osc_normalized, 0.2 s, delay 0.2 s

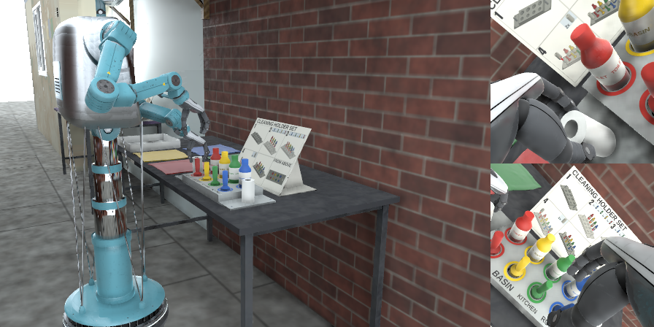R 271 -332 263, 0 0 -100, 100 9 0, 57, tips 15 11 124, 21 83 125, 4 83 125. L 405 -61 85, 0 0 -100, -98 20 0, 41, tips 15 -16 125, 21 -71 125, 5 -73 125. Base. Camera -436 -1955 532, 49 84 -22, 87 -50 0

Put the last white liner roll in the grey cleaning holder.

[0.000, 0.000, 0.000, 0.000, 0.000, 0.000, -0.20, 0.000, 0.000, 0.000, 0.000, 0.000, 0.000, 0.000, 0.000, 0.000, 0.001, -0.004, -0.013, 0.000, 0.000, 0.000, 0.45, 0.000, 0.000, 0.000, 0.000, 0.000, 0.000, 0.000, 0.000, 0.000, 0.000, 0.000, 0.000]
